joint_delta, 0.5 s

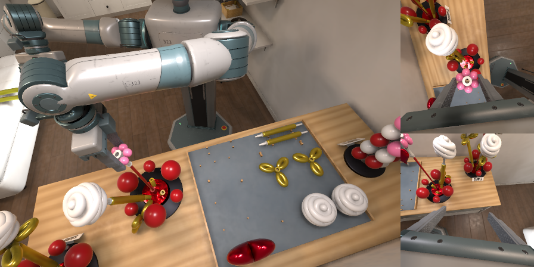R joints 123 78 -86 133 -81 91 -134, 473 -378 396, 49 9 -87, 17 -98 0, 128. L joints 117 -1 -95 57 116 -100 -7, 655 -67 422, 0 -1 -100, -91 -41 0, 65. Torso joints 682. Base. Camera 832 218 882, -51 -13 -85, -16 99 -6

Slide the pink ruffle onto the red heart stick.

R500500500500500500501500 L481525506552489538524494 B500500500
